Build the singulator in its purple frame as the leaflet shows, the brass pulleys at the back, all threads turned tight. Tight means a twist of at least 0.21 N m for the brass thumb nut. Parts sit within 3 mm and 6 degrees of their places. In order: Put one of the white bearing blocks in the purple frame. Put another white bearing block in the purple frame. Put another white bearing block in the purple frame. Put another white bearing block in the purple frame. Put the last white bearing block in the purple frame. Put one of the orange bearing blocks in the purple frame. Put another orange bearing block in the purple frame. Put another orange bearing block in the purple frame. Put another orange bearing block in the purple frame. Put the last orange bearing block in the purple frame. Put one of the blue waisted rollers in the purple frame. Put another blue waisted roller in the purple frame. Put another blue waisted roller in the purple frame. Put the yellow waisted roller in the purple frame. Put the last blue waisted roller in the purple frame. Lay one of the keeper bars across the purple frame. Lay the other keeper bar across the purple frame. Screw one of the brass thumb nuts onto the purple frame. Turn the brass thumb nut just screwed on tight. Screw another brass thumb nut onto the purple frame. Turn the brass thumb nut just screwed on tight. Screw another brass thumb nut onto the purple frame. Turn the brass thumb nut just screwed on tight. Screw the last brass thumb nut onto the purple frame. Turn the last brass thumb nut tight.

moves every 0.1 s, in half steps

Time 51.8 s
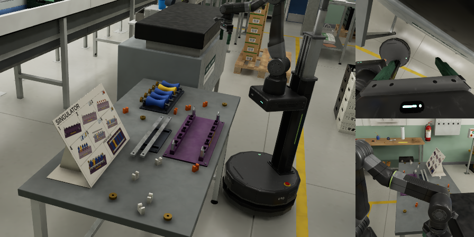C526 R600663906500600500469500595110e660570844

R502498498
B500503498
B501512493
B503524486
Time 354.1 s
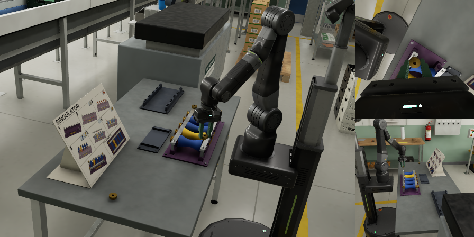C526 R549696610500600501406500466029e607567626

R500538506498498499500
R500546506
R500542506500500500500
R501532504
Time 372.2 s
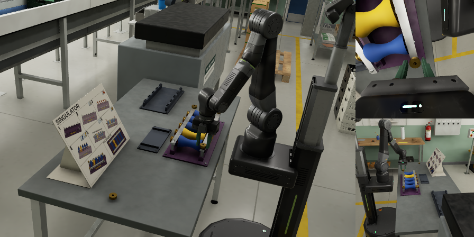C526 R549709611500600500594500466036e594570619

R502500501500394500500
R501500502500392500500
R500500500500392500500
R500500500498394501500
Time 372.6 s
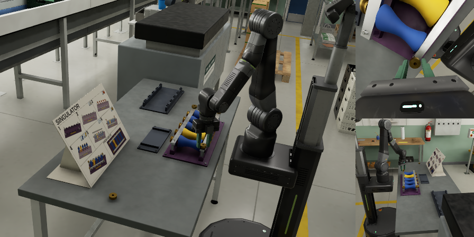C526 R549709611500600500588500547036e594570619

R501500502498394501500
R501498502500394500500
R500498500500394500500
R500500500500394500500
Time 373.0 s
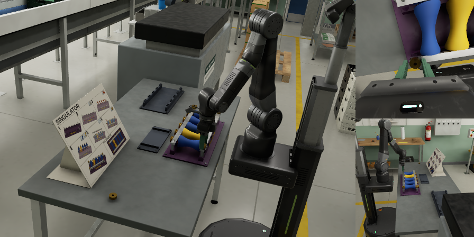C526 R549709611500600500527500596036e594570619

R501500502500392500500
R501500502500392500500
R501500502500394500500
R502500499500394500500
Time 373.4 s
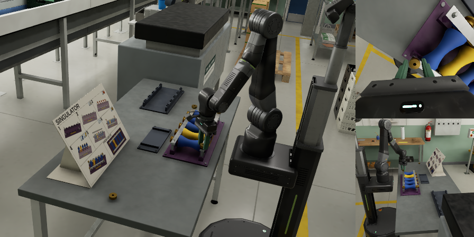C526 R549709611500600500447500585036e594570619

R502500499500394500500
R501498502500394500500
R501498502500392500500
R500500500498392501500
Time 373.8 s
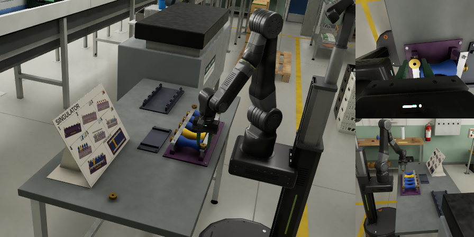C526 R549709611500600500402500519036e594570619

R500500500498394501500
R501500502500394500500
R501500502501394502500
R501500502500394500500
